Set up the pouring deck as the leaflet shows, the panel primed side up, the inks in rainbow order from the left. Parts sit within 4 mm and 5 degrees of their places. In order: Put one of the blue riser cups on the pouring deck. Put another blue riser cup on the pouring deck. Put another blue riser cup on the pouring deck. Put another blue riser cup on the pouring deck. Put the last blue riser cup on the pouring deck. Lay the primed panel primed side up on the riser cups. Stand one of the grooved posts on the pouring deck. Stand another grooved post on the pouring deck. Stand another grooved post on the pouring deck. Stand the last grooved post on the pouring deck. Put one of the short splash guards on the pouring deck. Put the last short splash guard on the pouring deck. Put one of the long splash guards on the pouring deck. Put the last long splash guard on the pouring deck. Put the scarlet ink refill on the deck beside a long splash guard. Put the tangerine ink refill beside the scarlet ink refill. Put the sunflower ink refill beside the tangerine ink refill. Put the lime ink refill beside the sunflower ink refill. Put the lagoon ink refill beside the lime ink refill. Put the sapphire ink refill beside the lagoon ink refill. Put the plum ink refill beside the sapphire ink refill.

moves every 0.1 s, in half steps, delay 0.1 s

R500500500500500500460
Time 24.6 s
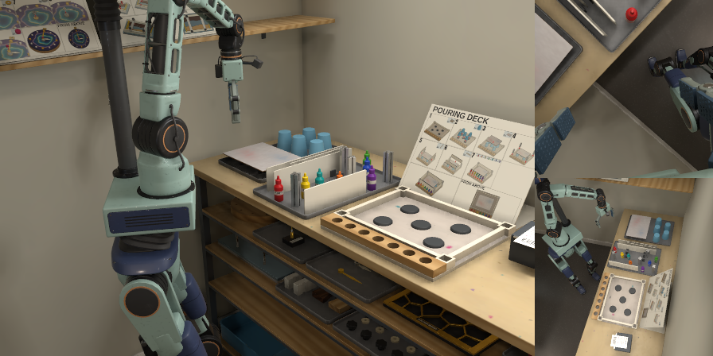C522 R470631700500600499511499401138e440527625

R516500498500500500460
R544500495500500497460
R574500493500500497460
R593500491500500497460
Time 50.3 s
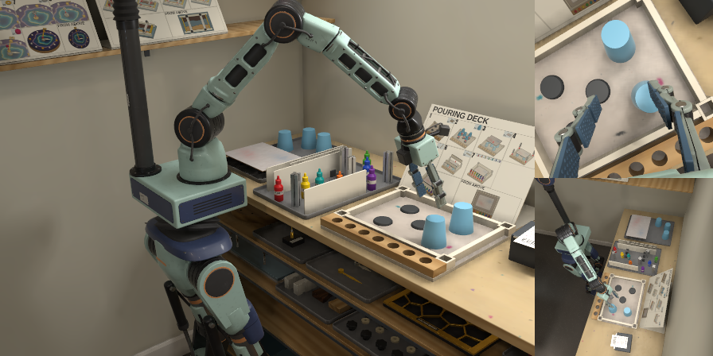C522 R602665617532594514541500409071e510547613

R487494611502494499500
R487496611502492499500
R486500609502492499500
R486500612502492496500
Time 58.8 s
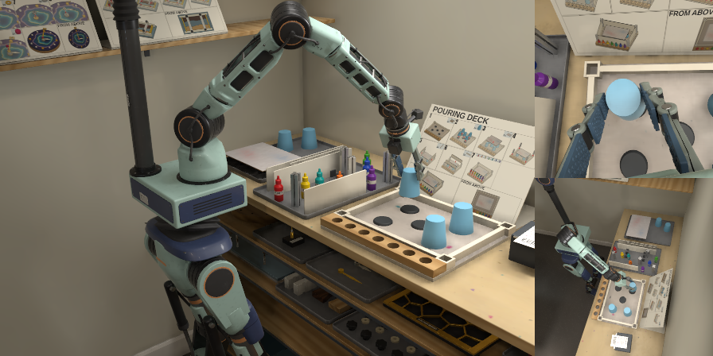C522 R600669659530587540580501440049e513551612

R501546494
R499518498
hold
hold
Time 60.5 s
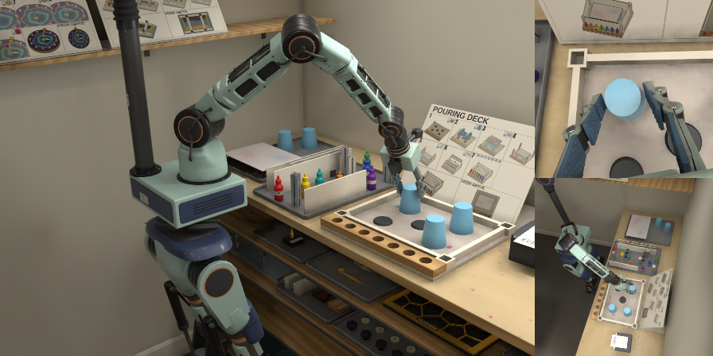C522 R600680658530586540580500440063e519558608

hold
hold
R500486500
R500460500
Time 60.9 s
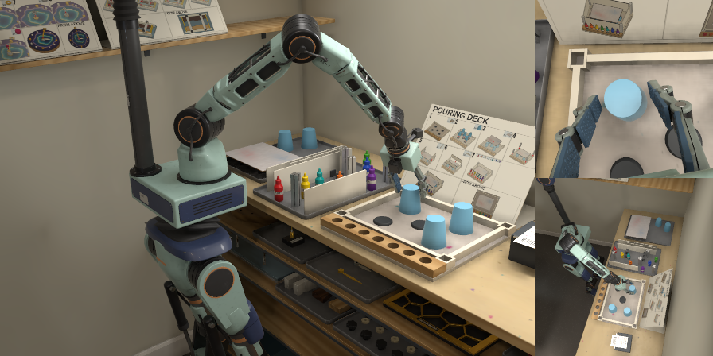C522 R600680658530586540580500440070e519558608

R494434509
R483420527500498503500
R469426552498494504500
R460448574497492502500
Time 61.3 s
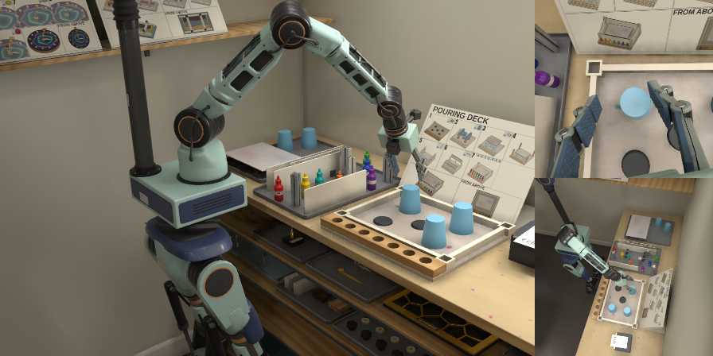C522 R598665662529587540580500441070e513550612

R451468588497490502500
R447482593495490504500
R449490592495488504500
R447496596497486502500
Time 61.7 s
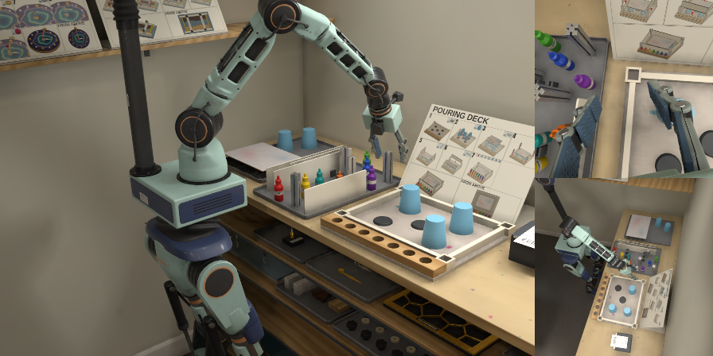C522 R587658681525589539585500447070e507543623

R447500593498486501500
R447500591498488501500
R449498592498486501500
R447500593500486500500
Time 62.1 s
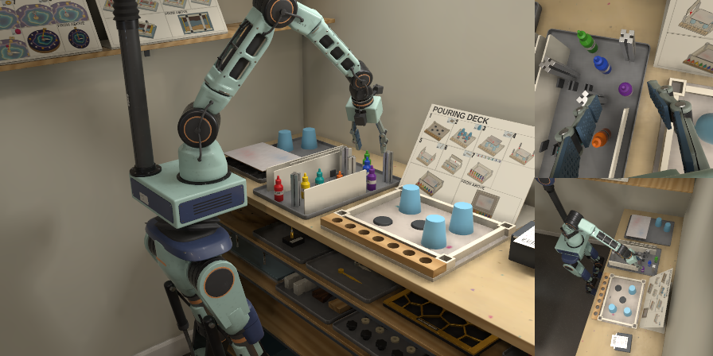C522 R575658701520590539589500455070e504541634

R445500595501484502500
R445500595501484502500
R447500593502484499500
R447500593502484499500
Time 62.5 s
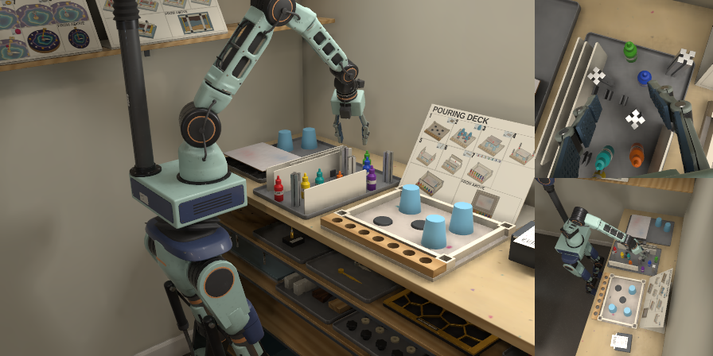C522 R563658722515590541594500466070e503542643

R447500593503484500500
R449500592504486499500
R447498593506486498500
R447498593507484500500
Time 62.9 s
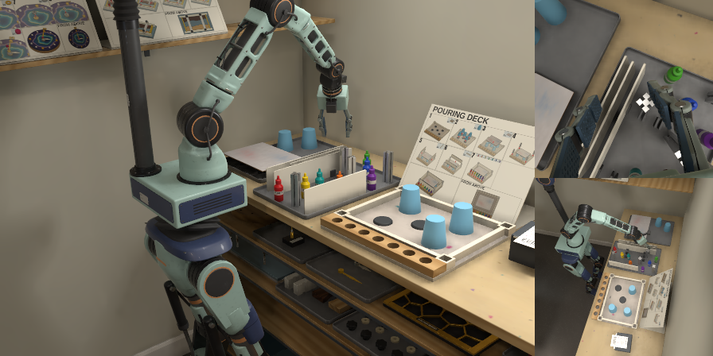C522 R552658742511589545597500477070e502544653

R445498595507484500500
R448500595507484500500
R447498593509484498500
R445500595509486498500
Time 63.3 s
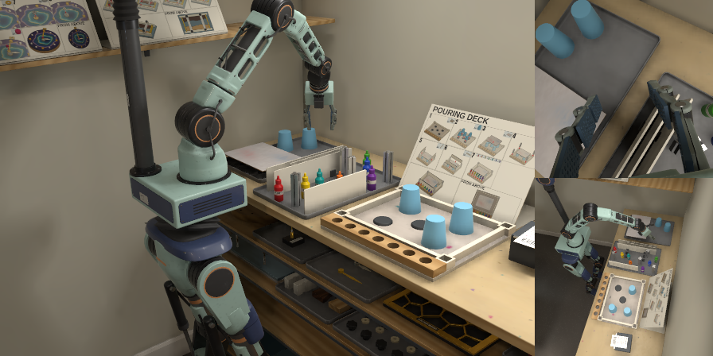C522 R540658763505587550599500489070e502548662

R445500595509486498500
R445500595510486500500
R447500593510488500500
R450502591510488500500
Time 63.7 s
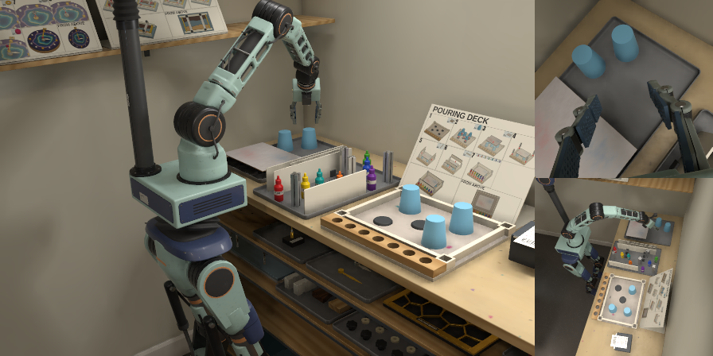C522 R529658783500583555600500500070e502554673

R445506595512488499500
R448512595512490499500
R451524588510490500500
R455540580510492500500
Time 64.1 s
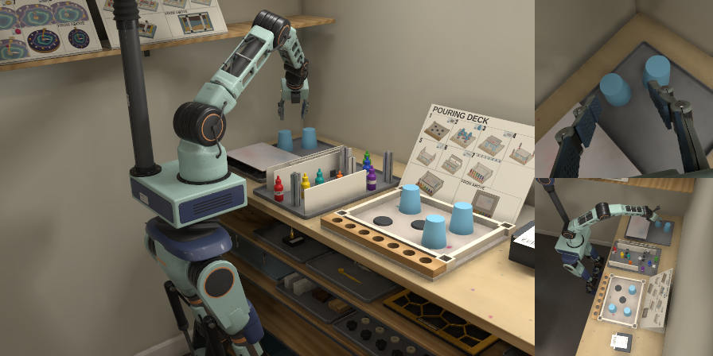C522 R517660804495579561600500508070e501563685

R467552559508494501500
R481554531
R495540511
R501520502
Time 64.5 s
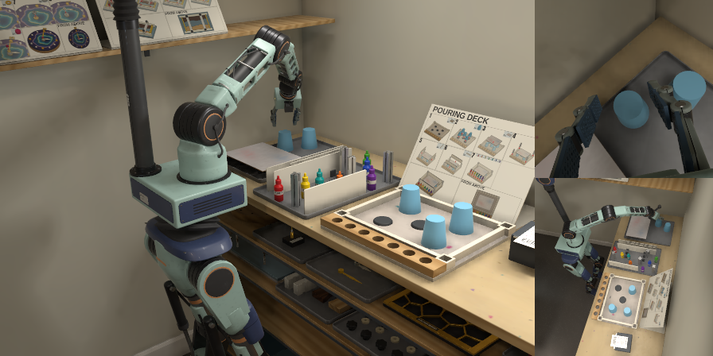C522 R511671815492577563599500512070e500575694

hold
hold
hold
hold
R500522500
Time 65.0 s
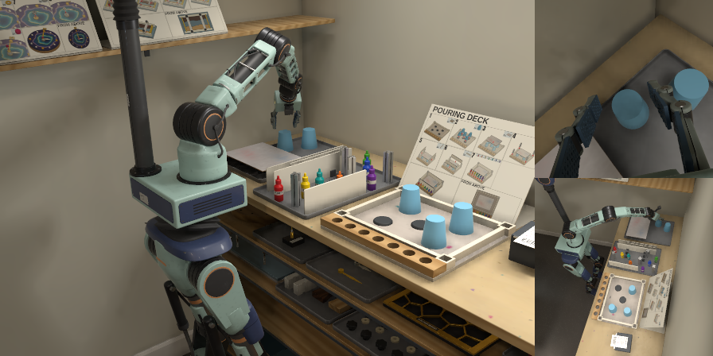C522 R511672815492577564599500512070e501577695

R499542498
R500550500
R500540500
R500524500
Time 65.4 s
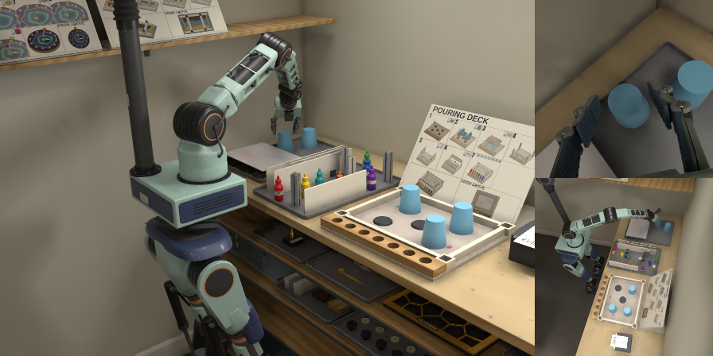C522 R511679815492577564599500512070e502581696

hold
hold
hold
R500500500500500500479
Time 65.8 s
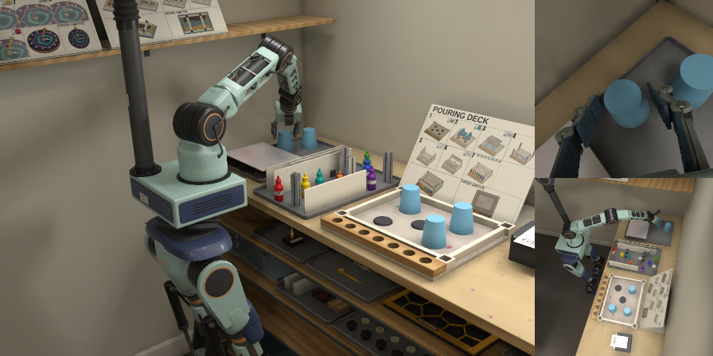C522 R511682815492577564599500512070e503583697

hold
hold
hold
hold
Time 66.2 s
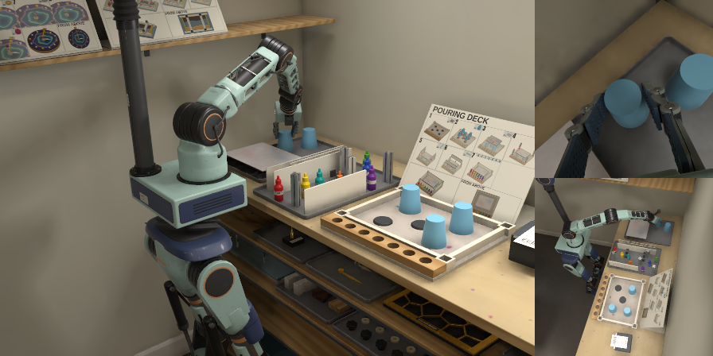C522 R511682815492577564599500512053e503583697

hold
R500496500500500500496
R500472500
R500442497
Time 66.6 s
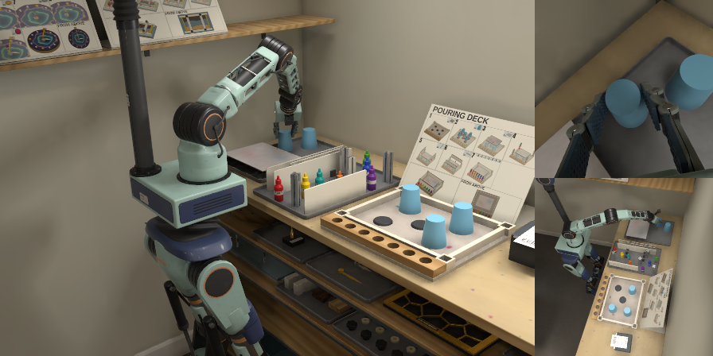C522 R511682815492577564599500512050e503583697

R502416489
R506402478
R514404458e491426454
R520422436497500500500e497428442
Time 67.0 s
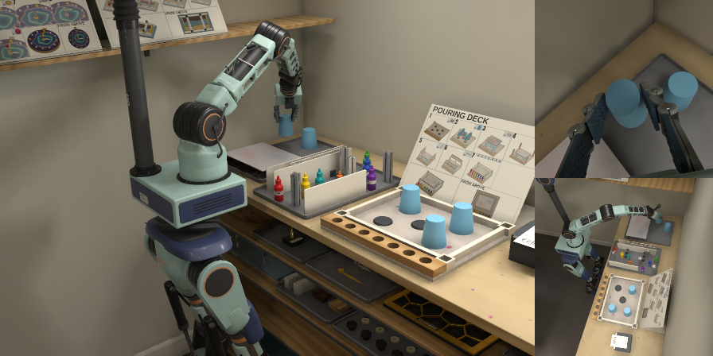C522 R512662811493576564599500512049e501571691

R527442418e511436430
R530460406496498501500e518444423
R531476400496498501500
R533488396496500501500
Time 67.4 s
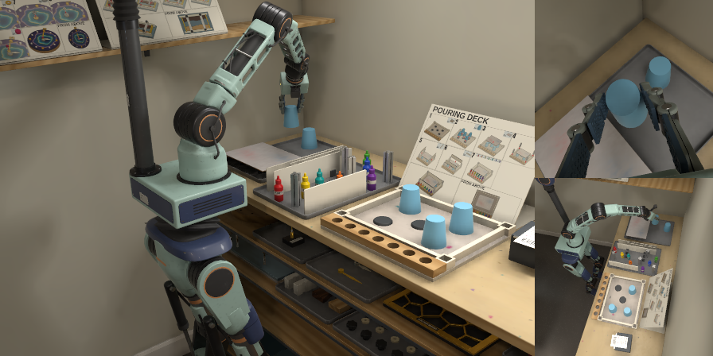C522 R518651793493578562599500512049e502556677

R534496394496502501500
R535500395496504501500
R535502395496508501500
R535502395496512501500
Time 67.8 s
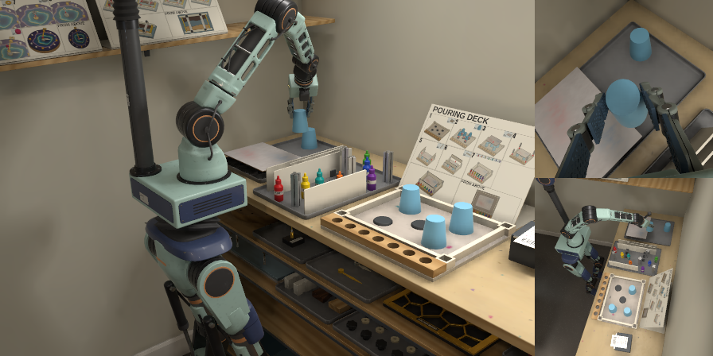C522 R525649770495579561600500509049e505548659

R536502394498516501500
R538502396498516501500
R540502396496518501500
R541502400496518501500
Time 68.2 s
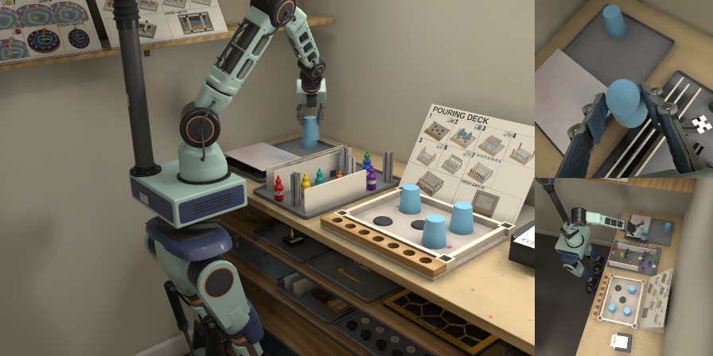C522 R532650750501580560600500498049e503542643

R544502398498520501500
R548502396498520501500
R547500398498520501500
R548500403498522501500
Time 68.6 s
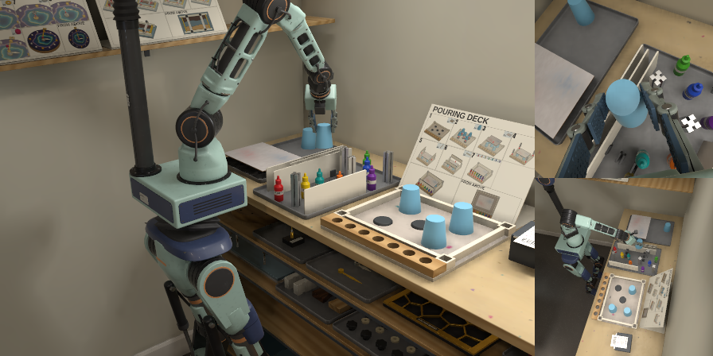C522 R543650724511581558598500481049e499538629

R549502405500522500500
R554502401500524500500
R555500403500524500500
R553500404500522500500
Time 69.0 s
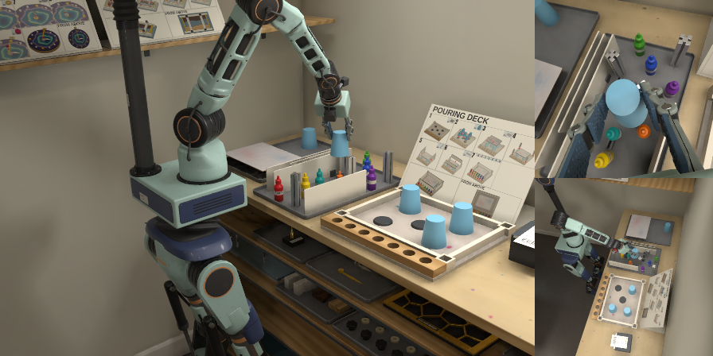C522 R554650703521580556593500464049e495536617

R556500404500522500500
R559500407500524500500
R561500408502524499500
R565500405500522497500
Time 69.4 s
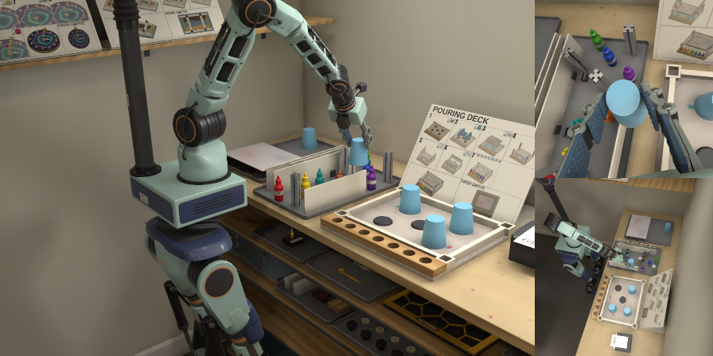C522 R566650683530580552586501449048e492536608

R563500404500522497500
R564500408502522499500
R561502411502520499500
R563506407500520497500e509514478
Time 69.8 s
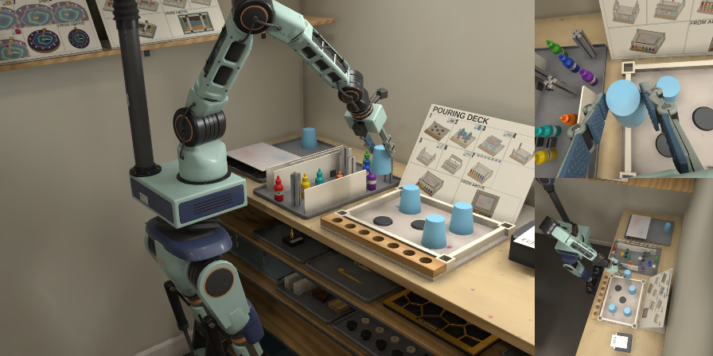C522 R580650662539579547577501436049e491539600

R561512411500520497500
R562522412500518497500
R559540415500516497500
R550558426503514498500
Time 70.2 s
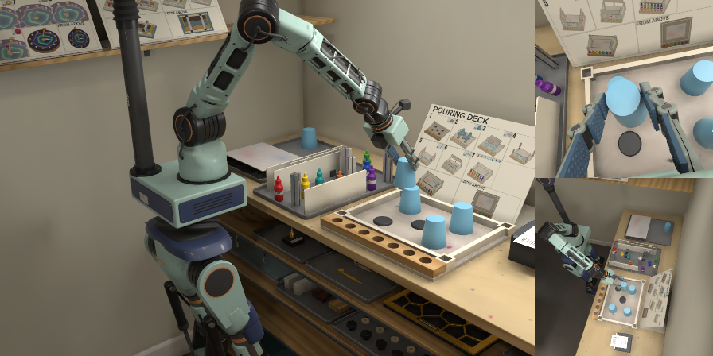C522 R594654643546578542567500426049e495543594

R539578444500510497500
R528590460500508497500
R516582481
R504562492
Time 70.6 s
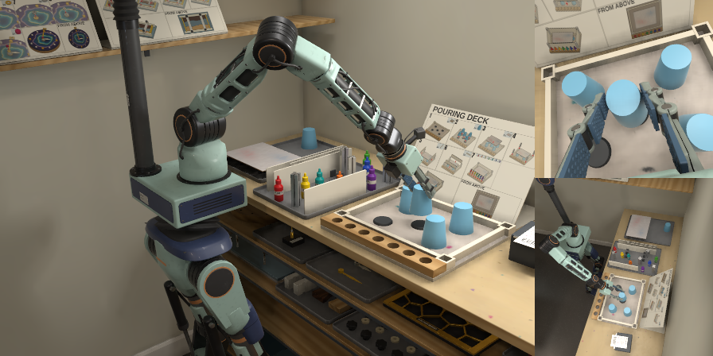C522 R601671631550577540562501422049e504556583

R498532501
R498510501
hold
R500500500498502501500
